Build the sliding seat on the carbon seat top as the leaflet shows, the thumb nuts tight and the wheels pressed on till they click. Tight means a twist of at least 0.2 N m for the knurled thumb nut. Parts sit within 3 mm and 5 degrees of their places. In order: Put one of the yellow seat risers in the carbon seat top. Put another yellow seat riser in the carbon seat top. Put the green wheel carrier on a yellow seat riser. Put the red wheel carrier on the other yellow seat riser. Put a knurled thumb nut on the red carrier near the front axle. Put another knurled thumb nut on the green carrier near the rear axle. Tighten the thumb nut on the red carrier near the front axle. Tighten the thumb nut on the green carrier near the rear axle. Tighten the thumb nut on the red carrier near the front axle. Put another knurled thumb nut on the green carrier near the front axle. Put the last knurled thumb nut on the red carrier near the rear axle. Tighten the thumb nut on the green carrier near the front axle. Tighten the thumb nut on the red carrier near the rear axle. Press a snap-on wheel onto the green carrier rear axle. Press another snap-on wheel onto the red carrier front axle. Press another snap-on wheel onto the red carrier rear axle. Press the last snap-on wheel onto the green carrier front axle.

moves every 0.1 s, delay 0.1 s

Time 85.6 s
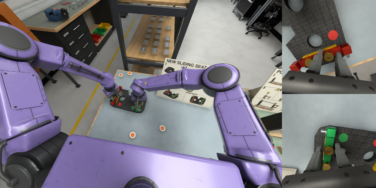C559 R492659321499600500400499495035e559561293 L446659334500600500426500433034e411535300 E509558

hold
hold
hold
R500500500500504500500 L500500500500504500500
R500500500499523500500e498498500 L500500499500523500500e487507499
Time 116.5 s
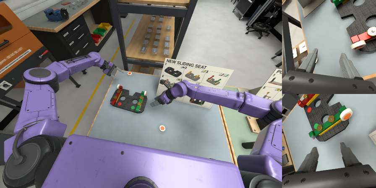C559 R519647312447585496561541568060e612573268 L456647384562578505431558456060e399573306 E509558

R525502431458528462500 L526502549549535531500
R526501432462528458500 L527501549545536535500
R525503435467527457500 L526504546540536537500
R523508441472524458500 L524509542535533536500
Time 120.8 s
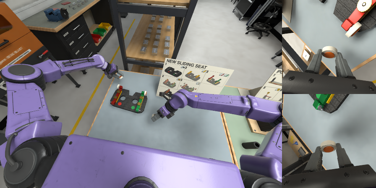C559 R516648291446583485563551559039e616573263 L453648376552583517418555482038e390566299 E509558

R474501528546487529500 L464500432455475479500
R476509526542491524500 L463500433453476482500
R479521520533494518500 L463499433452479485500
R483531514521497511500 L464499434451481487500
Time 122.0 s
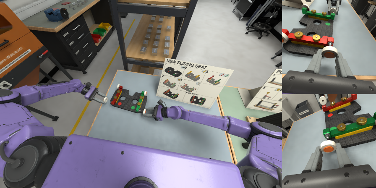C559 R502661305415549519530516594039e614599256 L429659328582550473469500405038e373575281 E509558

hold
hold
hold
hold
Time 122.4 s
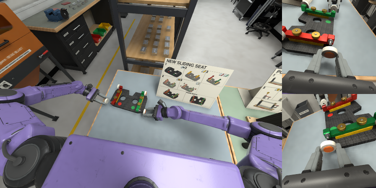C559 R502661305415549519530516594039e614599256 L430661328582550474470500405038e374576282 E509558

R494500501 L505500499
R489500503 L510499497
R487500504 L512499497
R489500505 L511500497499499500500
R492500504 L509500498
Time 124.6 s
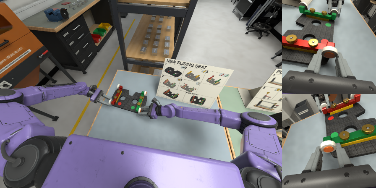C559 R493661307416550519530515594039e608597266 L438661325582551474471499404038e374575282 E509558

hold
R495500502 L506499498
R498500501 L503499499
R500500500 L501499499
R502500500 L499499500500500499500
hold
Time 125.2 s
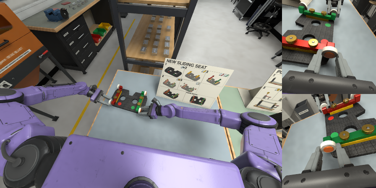C559 R493661307415550519530515594039e608597265 L438661325582550474470499405038e374575282 E509558

hold
hold
L498499501
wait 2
R502500499500501501521 L498499501500500499522
hold
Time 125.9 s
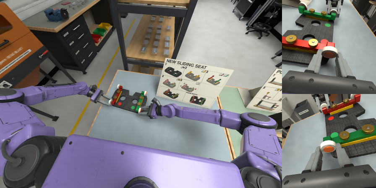C559 R493661307415550519530515594039e608597265 L438661325582550474470499405038e374575282 E509558

hold
R500500500501500500500 L500500499
R504497499 L496498500
R511493498 L489493503
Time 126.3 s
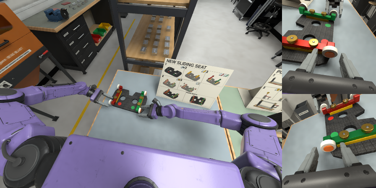C559 R494661307415549519530515594060e609597264 L437661326583550474470500405060e374575282 E509558

R518482496 L483482505
R520467495 L481467506
R518455496 L483455505e485493473
R513450497 L487450503
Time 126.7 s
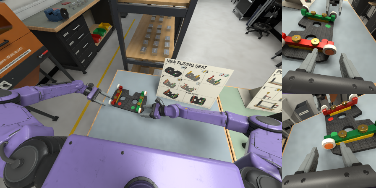C559 R498656306415549520530515594060e613595260 L433656327583550474470500405060e372574279 E509558

R507456498 L491456501500500500500
R504466499 L495466501
R502479499 L498479500
R501489500
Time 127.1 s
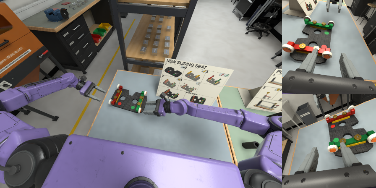C559 R502640306415550520531515594060e618585257 L429640328583550474470500405060e367572270 E509558

hold
L500499500500500500500
hold
hold
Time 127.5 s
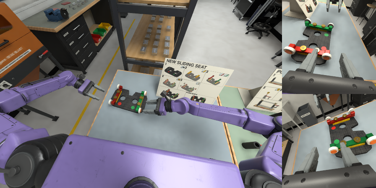C559 R502638306415549519530515594060e618584256 L429638328583550474470500405060e367572270 E509558

hold
hold
hold
hold
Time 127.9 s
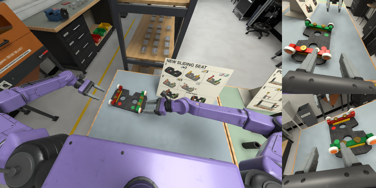C559 R502638306415549519530515594060e619584256 L429638328583550474470500405060e367572269 E509558

hold
hold
hold
hold
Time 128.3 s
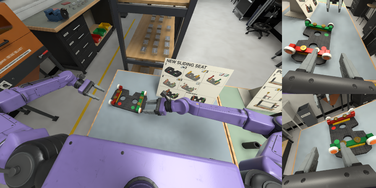C559 R502638305415549519530515594060e618584256 L429638328583550474470500405060e367572269 E509558

done
